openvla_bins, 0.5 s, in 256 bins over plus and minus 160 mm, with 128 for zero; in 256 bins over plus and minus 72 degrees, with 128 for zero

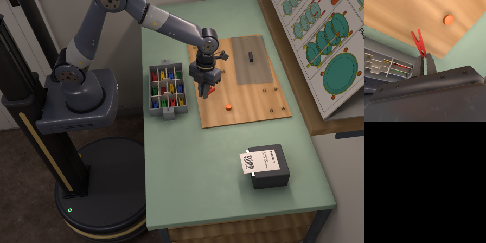R 79 -101 1361, -2 74 67, 79 42 -45, 10. Base. Camera 1922, -8 -63 -77

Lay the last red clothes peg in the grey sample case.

68 106 146 115 103 107 20 128 128 128
